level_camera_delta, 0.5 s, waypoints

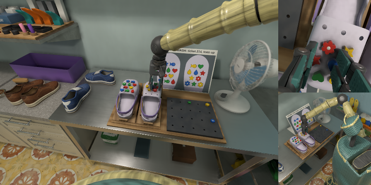R 95 447 557, 0 100 4, -99 -1 16, 35. Base. Camera 613, 0 67 74, 100 0 0

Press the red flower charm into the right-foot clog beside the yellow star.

R500494502508500498500 B500500500
